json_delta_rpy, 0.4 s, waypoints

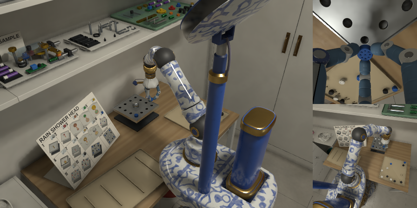R 545 -209 141, 0 0 -100, 32 -95 0, 20, tips 0 -18 146, 16 9 145, -15 9 146. Base. Camera -408 829 1118, 53 -61 -59, -76 -65 -2

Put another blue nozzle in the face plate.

{"arm": {"position": {"x": -1.0, "y": -1.3, "z": -17.3}, "grip": 0.03, "thumb": {"thumb_x": 0.0, "thumb_y": 2.1, "thumb_z": -1.1}, "index": {"index_x": -4.0, "index_y": -1.0, "index_z": -1.0}, "middle": {"middle_x": 4.1, "middle_y": -1.9, "middle_z": -2.0}}}
